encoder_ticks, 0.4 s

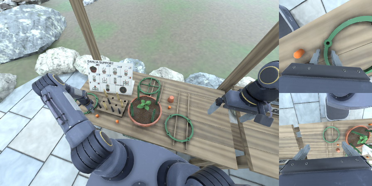R joints -35 -8 -24 110 -23 82 15, 321 -259 483, 0 0 -100, 0 100 0, 110. L joints 55 62 4 78 -34 28 -56, 360 550 14, -1 0 -100, 51 86 0, 38. Torso joints 577. Base. Camera 42 21 900, 56 16 -81, 28 -96 0
1648,1958,1769,3305,1783,2976,2223,110,2676,2749,2090,2937,1663,2366,1410,38,577,0,0,2048

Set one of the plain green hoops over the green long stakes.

1648,1958,1769,3305,1784,2976,2223,110,2677,2749,2091,2938,1663,2364,1409,0,577,0,0,2048
